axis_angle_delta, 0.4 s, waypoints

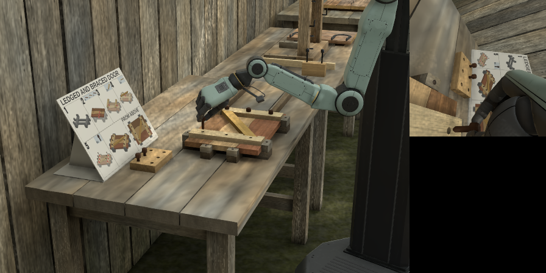R 448 -471 121, -4 -60 -80, 98 -19 10, 2, tips 20 42 148, 22 72 149, 8 54 76, -14 51 68. Base. Camera 2073 911 870, -71 -60 -36, -64 77 -1

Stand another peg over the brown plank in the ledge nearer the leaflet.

position: 0.0 0.0 -0.3; rotation: -0.66 -0.63 -0.41 0.4; gripper: 0.0; thumb: 0.2 2.1 -0.8; index: 0.4 -2.3 -0.9; middle: 0.0 -0.1 0.1; ring: 0.0 -0.1 0.1
base: 0.0 0.0 0.0
